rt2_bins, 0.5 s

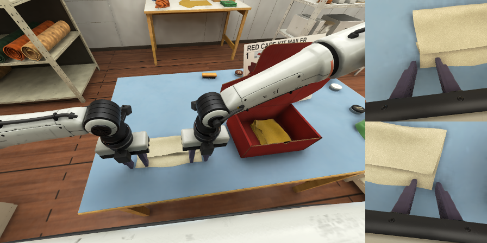R 338 -86 16, 0 2 -100, 3 -100 -2, 42. L 338 133 16, 0 -2 -100, 4 -100 2, 43. Base. Head -6 52. Camera 145 -7 488, 62 -6 -78, -10 -100 0

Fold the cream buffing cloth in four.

0 128 128 124 128 128 128 170 128 128 124 128 128 128 170 128 128 128 128 128
